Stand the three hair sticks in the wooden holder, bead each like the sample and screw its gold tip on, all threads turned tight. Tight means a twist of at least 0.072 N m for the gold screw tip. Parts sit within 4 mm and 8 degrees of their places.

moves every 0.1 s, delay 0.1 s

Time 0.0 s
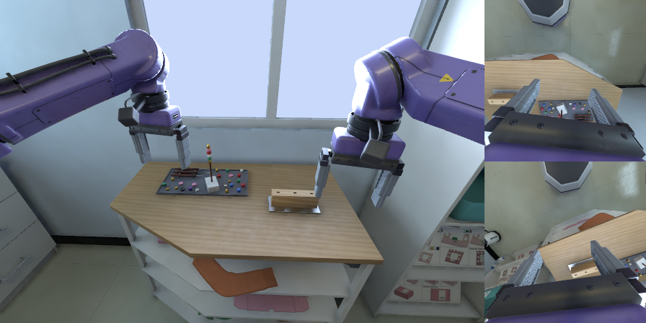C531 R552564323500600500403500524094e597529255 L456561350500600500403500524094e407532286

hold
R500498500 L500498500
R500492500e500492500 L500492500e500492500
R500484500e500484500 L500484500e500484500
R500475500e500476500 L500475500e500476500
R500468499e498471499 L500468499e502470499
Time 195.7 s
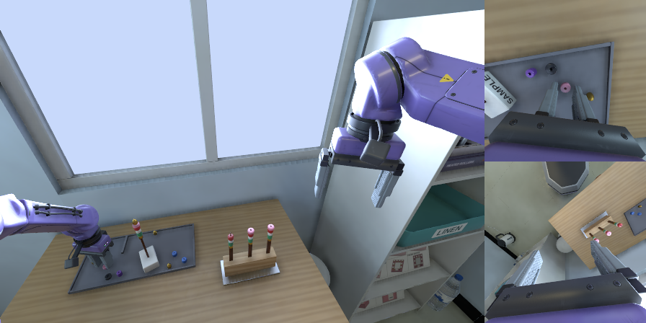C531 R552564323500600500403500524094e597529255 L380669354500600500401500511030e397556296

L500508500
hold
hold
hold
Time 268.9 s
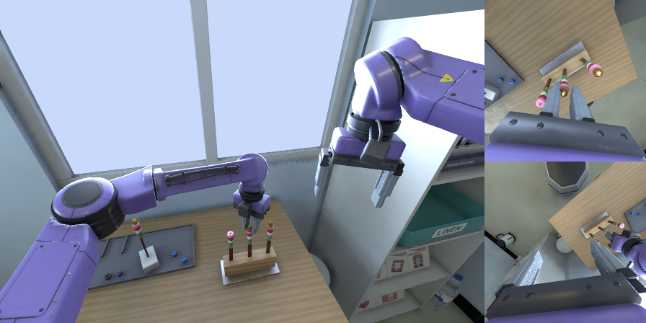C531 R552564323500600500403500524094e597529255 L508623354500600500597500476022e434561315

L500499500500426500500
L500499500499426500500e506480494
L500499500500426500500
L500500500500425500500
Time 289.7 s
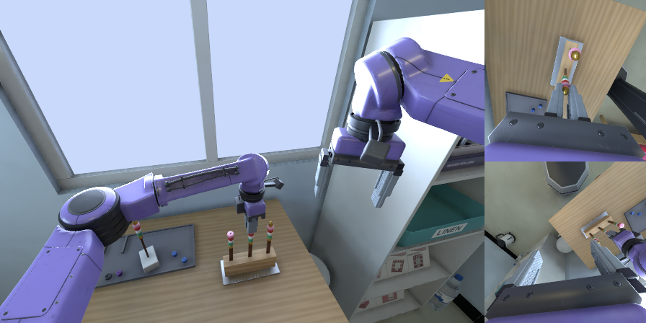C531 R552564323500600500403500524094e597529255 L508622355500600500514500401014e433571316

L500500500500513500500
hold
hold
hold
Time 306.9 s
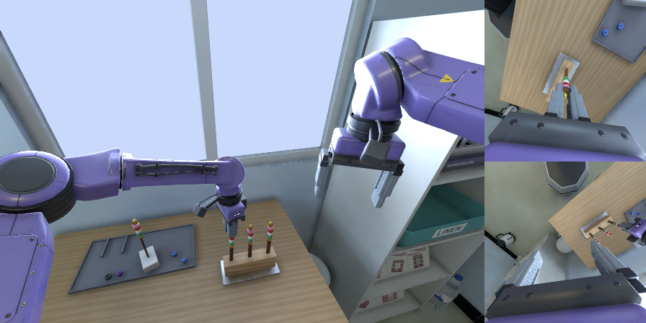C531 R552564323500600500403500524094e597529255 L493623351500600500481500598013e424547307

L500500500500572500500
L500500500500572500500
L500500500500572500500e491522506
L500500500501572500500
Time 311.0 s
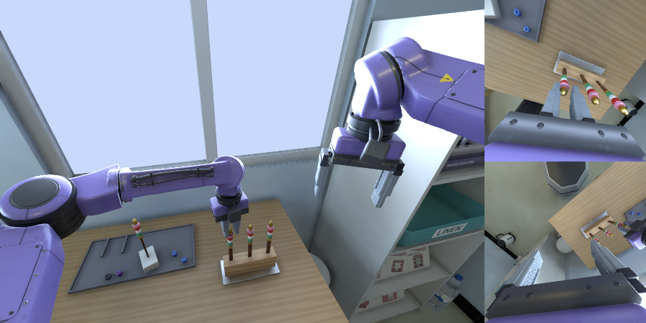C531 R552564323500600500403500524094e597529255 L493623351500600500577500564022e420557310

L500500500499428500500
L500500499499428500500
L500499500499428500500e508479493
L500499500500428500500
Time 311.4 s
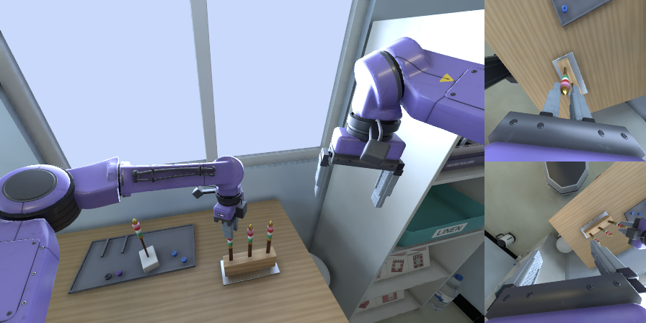C531 R552564323500600500403500524094e597529255 L493623351500600500509500600022e422550308

L500499500500428500500e510480493
L500499500500428500500
L500500500500428500500
L500500500500429500500e515478491
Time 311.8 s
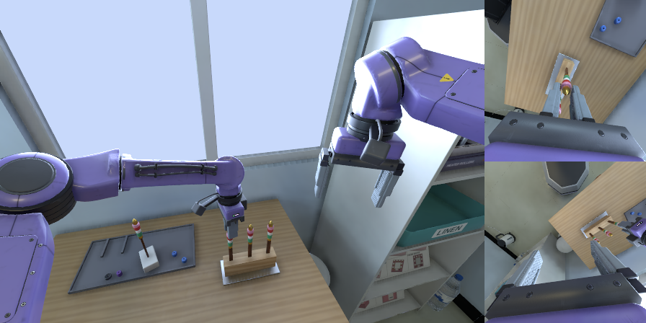C531 R552564323500600500403500524094e597529255 L493622351500600500444500583022e426543305

L500500500499429500500
L500499500499429500500
L500499500499428500500e519479488
L500499500500428500500
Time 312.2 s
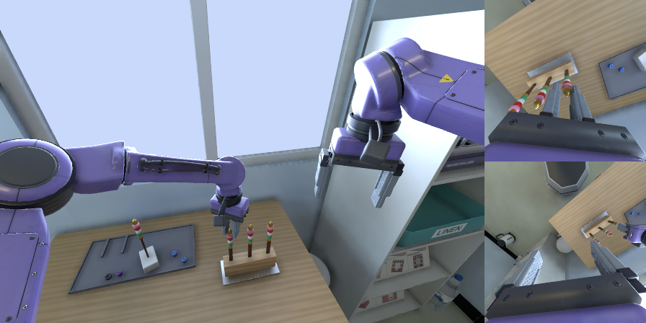C531 R552564323500600500403500524094e597529255 L493623351500600500402500520022e432536302

L500500500500428500500
L500500500500429500500e524481486
L500500500500432500500
L500499500500450500500
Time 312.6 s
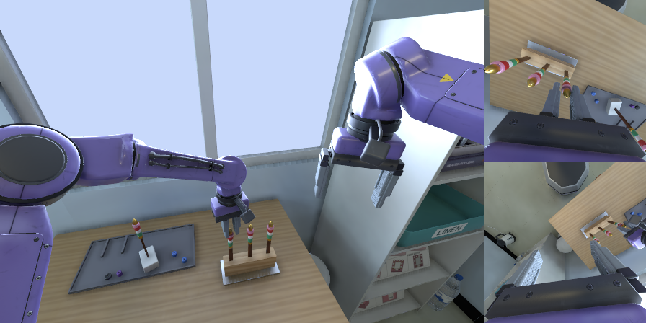C531 R552564323500600500403500524094e597529255 L493623351500600500417500445022e439530298

L500499500500471500500
hold
L499500500500497500478
hold
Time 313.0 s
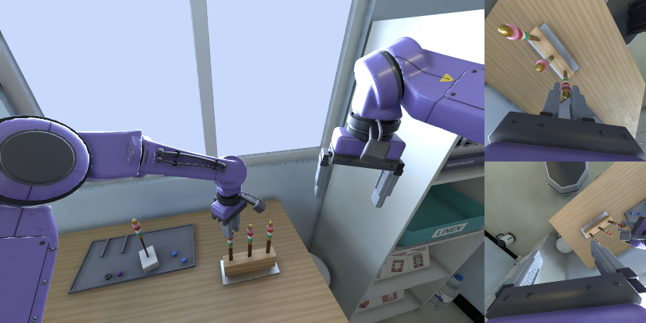C531 R552564323500600500403500524094e597529255 L493622351500600500441500420022e442528296

hold
hold
L500500500500504500500
L500500500500522500500e490506506
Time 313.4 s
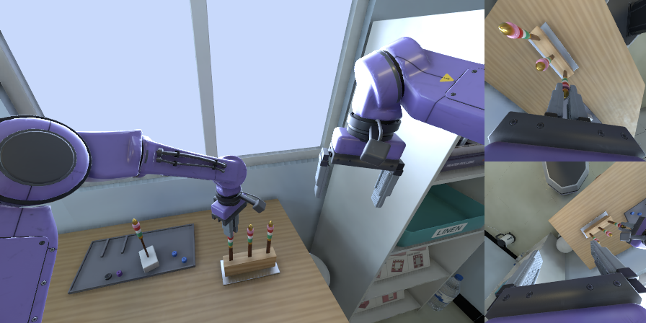C531 R552564323500600500403500524094e597529255 L493622351500600500440500420013e442528296

L500500500500543500500
L500500500500560500500e475517514
L500500500500568500500
L500500500501571499500
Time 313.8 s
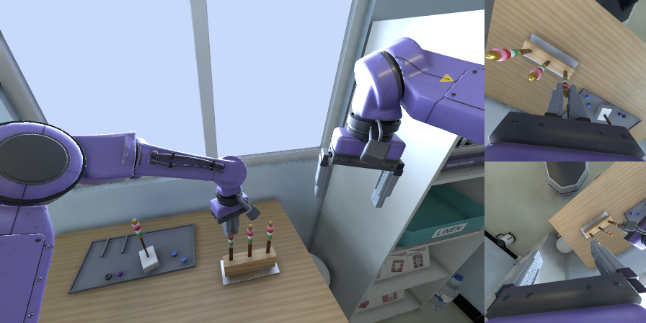C531 R552564323500600500403500524094e597529255 L493623351500600499408500462013e436533300

L500500501501572499500e476522513
L500500500501572499500
L500500500501572500500e479524512
L500500500500572500500
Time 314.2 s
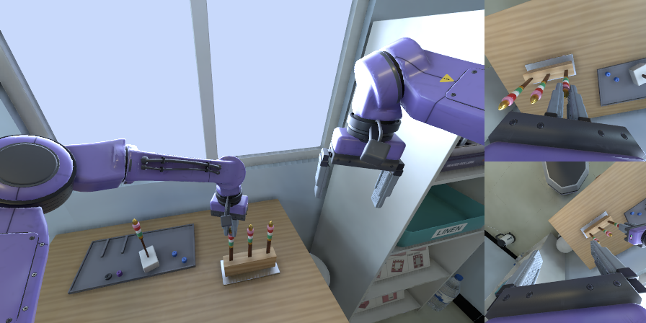C531 R552564323500600500403500524094e597529255 L493622351500600500408500539013e429539303

L501500500500572500500e483525511
L501500501500572500500
L501500500500572499500
L500500500500572499500e487523508
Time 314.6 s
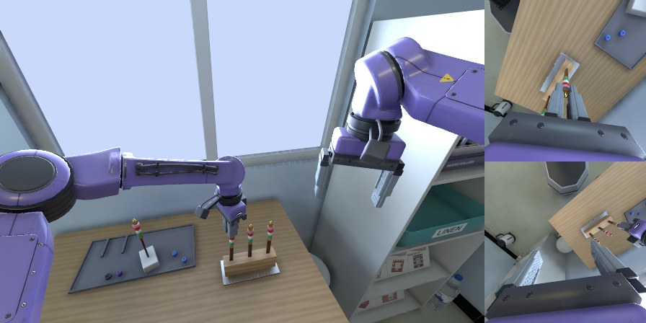C531 R552564323500600500403500524094e597529255 L493622351500600500472500596013e425546307

L500500500501572499500
L500500500501572500500e489524507
L500500500501572500500
L500500500501572500500
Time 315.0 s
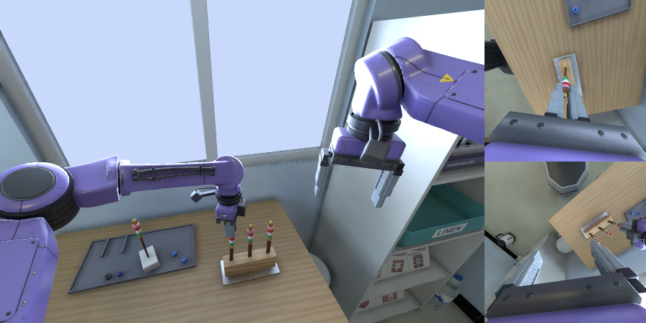C531 R552564323500600500403500524094e597529255 L493622351500600500539500592013e421553309

L500500500500572500500e493521505
L500500500500572500500
L500500500500572500500
L500500500501572499500e494521504
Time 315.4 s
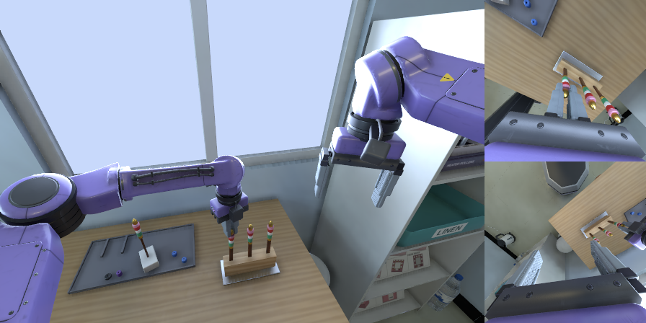C531 R552564323500600500403500524094e597529255 L493622351500600499593501538013e420559310

L500500499501572499500
L500500499501572499500e495523504
L500500499500572499500
L501500500500572500500
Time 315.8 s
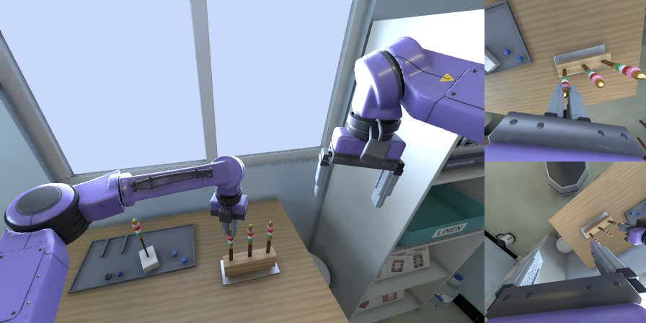C531 R552564323500600500403500524094e597529255 L493622351500600500588500452013e418566312

L501500500500572500500e499521503
L501500499500572500500
L500500499500569499500
L500500500500551499500
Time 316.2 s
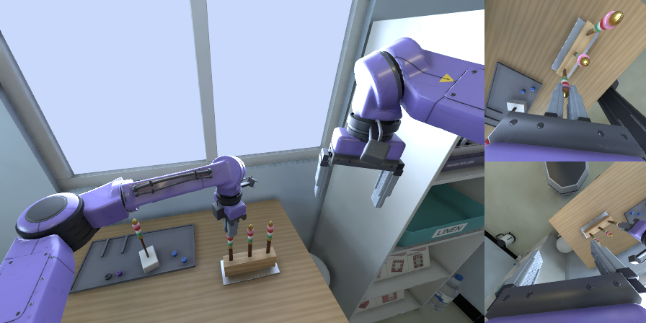C531 R552564323500600500403500524094e597529255 L493622351500600500538500407013e418572313

hold
L500500500
hold
hold
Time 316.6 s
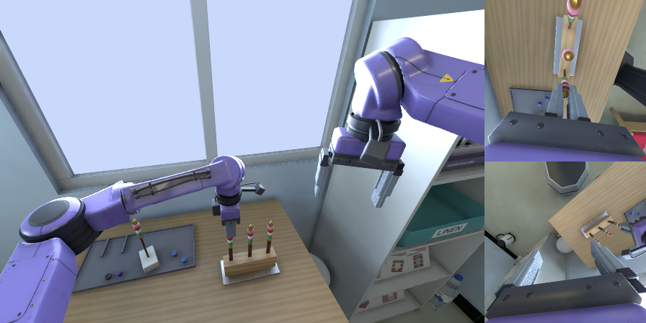C531 R552564323500600500403500524094e597529255 L493622351500600500513500401013e418574313

hold
L500500500500498500510
L500500500500493500509
L500500500500475500500
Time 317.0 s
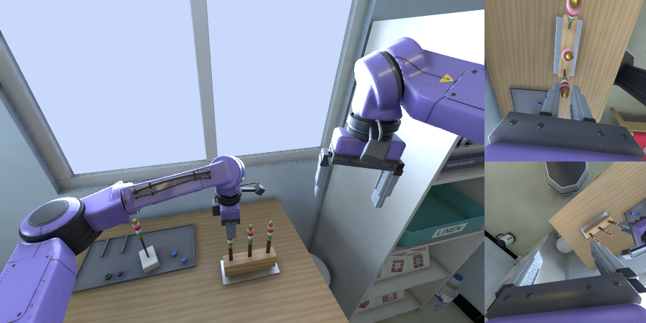C531 R552564323500600500403500524094e597529255 L493623351500600500515500401022e418573313

L500500500500455500500e500490499
L500500499500439500500
L500500499500432500500
L501499500500429500500e502483498
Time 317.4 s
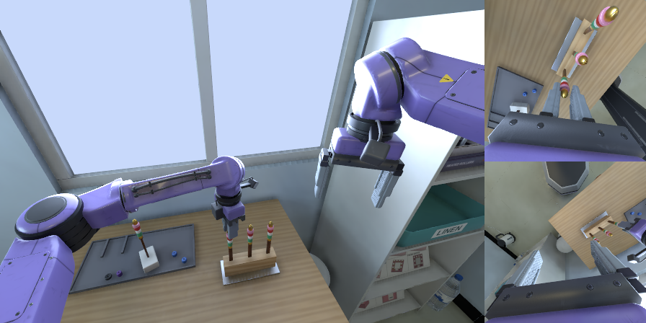C531 R552564323500600500403500524094e597529255 L493623351500600500565500424022e418569312

L501499500500429500500
L500499500499428500500
L500500500499428500500e503482497
L500500500499428500500
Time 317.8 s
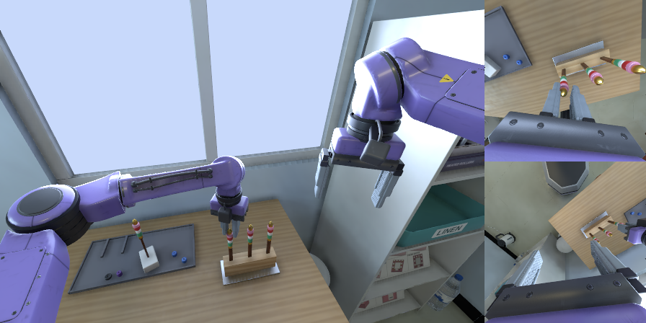C531 R552564323500600500403500524094e597529255 L493623351500600500600500501022e419563311

L500500500500428500500
L500499500500428500500e503481495
L500499500500428500500
L500499500500428500500
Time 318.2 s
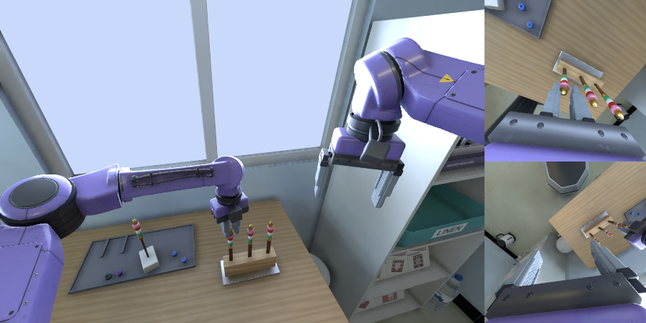C531 R552564323500600500403500524094e597529255 L493622351500600500570500571022e420557310

L500500500500429500500e507480495
L500500500499429500500
L500500499499429500500e508481494
L500499500499428500500
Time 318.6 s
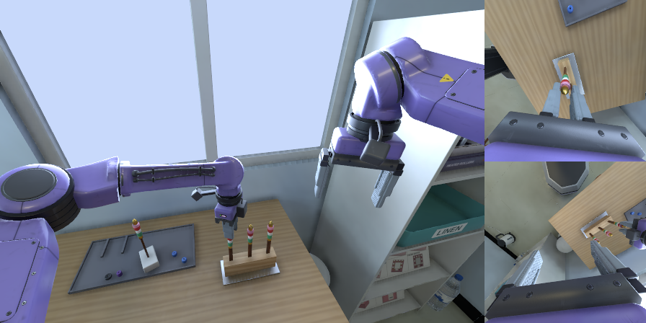C531 R552564323500600500403500524094e597529255 L493623351500600500509500600022e422551308

L500499500500428500500e510480493
L500499500500428500500
L500500500500428500500
L500500500499428500500e515477490
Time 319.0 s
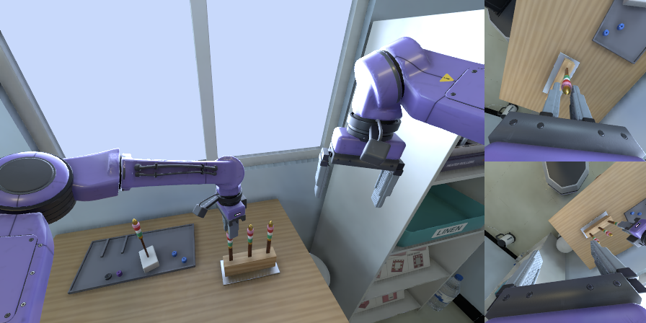C531 R552564323500600500403500524094e597529255 L493623351500600500436500577022e426544306

L500500500499428500500
L500499500499429500500e517479489
L500499500500429500500
L500499500500429500500e520479488
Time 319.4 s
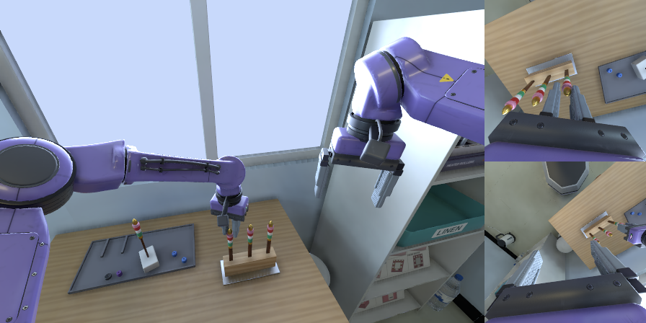C531 R552564323500600500403500524094e597529255 L493622351500600500400500510022e431537302

L500500500500428500500
L500500500500428500500e523481487
L500500500500432500500
L500499500500450500500
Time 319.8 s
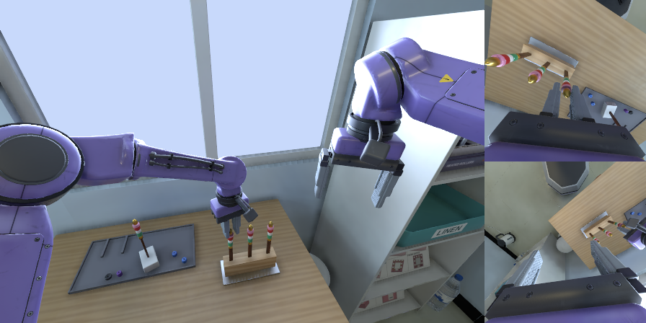C531 R552564323500600500403500524094e597529255 L493623351500600500428500431022e439530298

L500499500500471500500
hold
L500500500500497500478
hold
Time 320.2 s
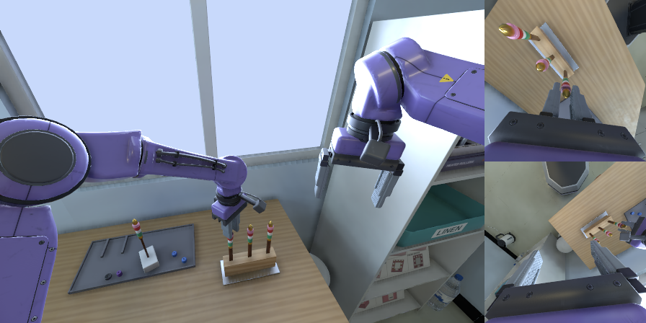C531 R552564323500600500403500524094e597529255 L493622351500600500441500419013e442529297

hold
hold
L500500500500504500500
L500500500500522500500
L499500500500543500500e482512510
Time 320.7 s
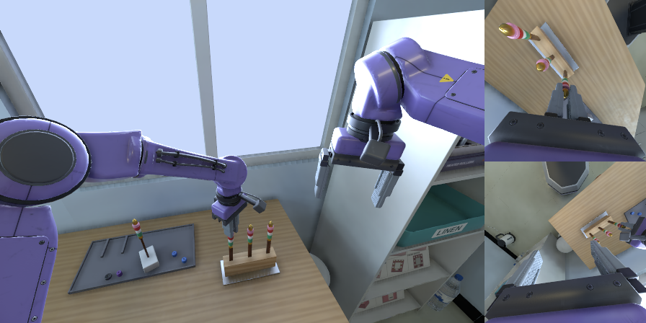C531 R552564323500600500403500524094e597529255 L493622351500600500439500421013e441529297

L499500500500560500500
L499500500500568500500
L500500500500571500500e475522514
L500500500501571499500
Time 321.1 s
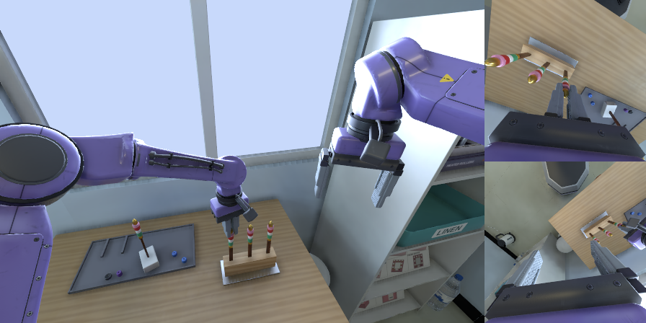C531 R552564323500600500403500524094e597529255 L493622351500600500404500471013e434534301

L501500501501572499500
L500500501501572499500e479524512
L500500500500572500500
L500500500500572500500
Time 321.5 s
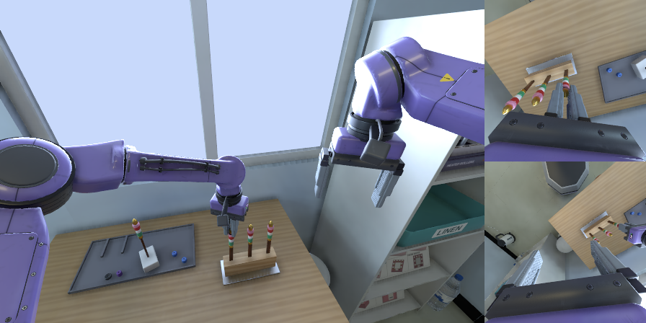C531 R552564323500600500403500524094e597529255 L493622351500600500412500547013e428541305

L500500500500572500500e485524510
L501500500501572500500
L501500500501572499500
L500500500501572499500e489522507
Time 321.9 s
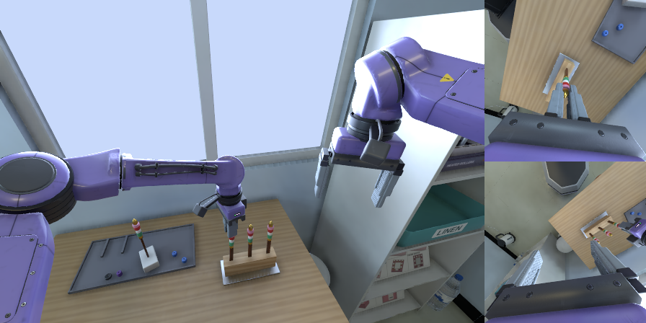C531 R552564323500600500403500524094e597529255 L493622351500600500471500596013e423548307

L500500500500572500500
L500500500500572500500e491524507
L500500500501572500500
L500500500501572499500
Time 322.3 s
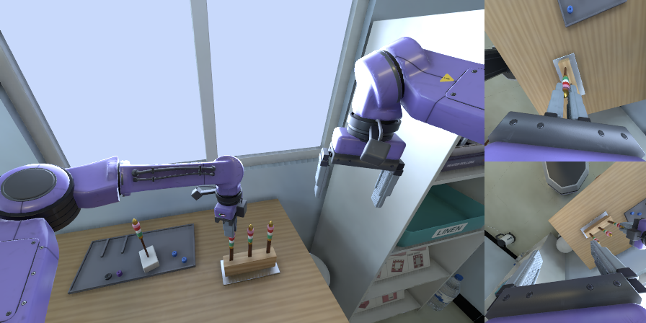C531 R552564323500600500403500524094e597529255 L493622351500600499548501588013e421555309

L500500500501572499500e494522505
L500500499501572500500
L500500500501572500500
L501500499500572500500e496521504
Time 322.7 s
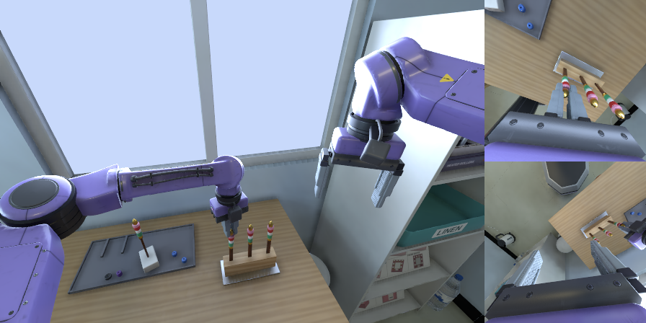C531 R552564323500600500403500524094e597529255 L493622351500600500596500528013e419561311

L501500499500572500500
L500500499500572500500
L500500500500572499500e498519503
L500500500500573499500
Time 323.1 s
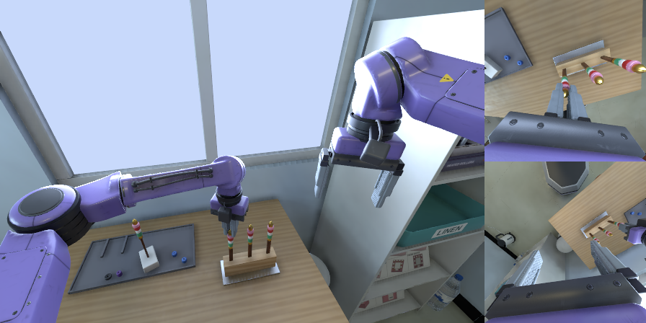C531 R552564323500600500403500524094e597529255 L493622351500600500588500452013e418567312

L500500500500573499500e497523502
L500500500500569499500
L500500499500550500500
L500500499500529500500
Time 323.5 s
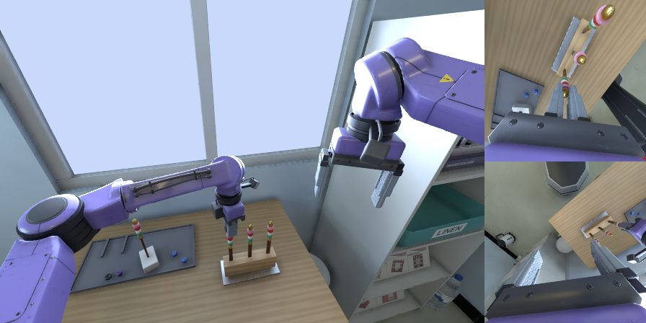C531 R552564323500600500403500524094e597529255 L493623351500600500529499404013e418574313

hold
hold
L500500500
hold
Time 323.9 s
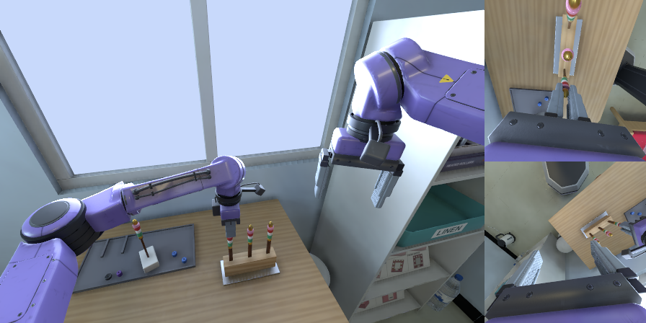C531 R552564323500600500403500524094e597529255 L493623351500600500513500401013e418574313

hold
L500500500500498500510
L500500500500493500508
L501500500500475500500
L501500500500455500500e501488499
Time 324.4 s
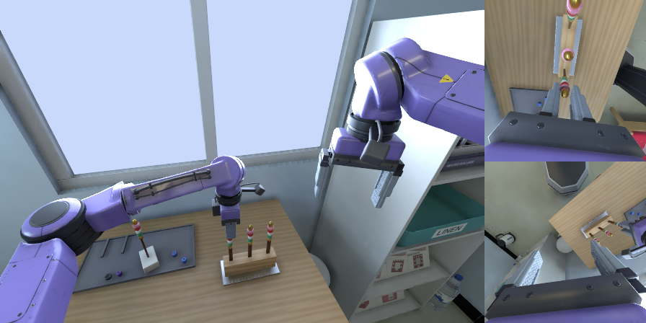C531 R552564323500600500403500524094e597529255 L493623351500600500517500401021e418573313

L500500500500439500500
L500499500500431500500e501483498
L500499500500429500500
L500499500500428500500e501482497
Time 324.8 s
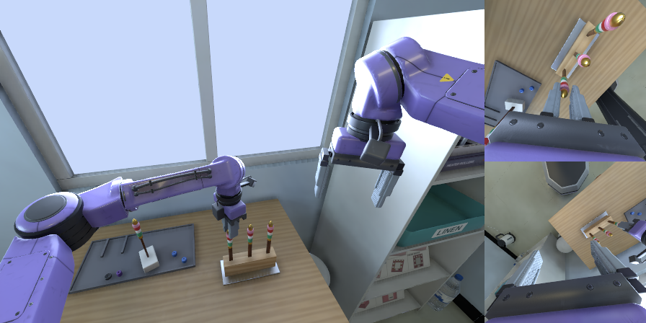C531 R552564323500600500403500524094e597529255 L493622351500600500572500430021e418568312

L500500500500428500500
L500500500500428500500e502483497
L500500499500428500500
L500500499500428500500
